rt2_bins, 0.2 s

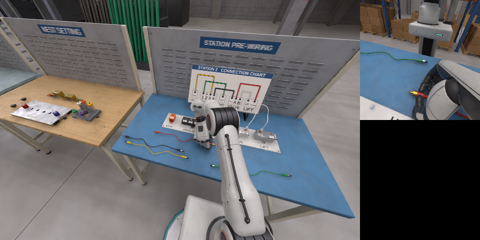R 564 99 -3, 2 -47 -88, -100 -1 -2, 0, tips 25 52 153, 26 80 155, 9 61 101, -14 57 90, -30 56 81. Base. Camera 20 179 779, 67 19 -72, 27 -96 0

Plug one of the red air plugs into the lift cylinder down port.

0 128 128 141 128 128 128 255 126 123 132 127 132 132 128 128 125 128 128 125 128 128 126 128 128 128
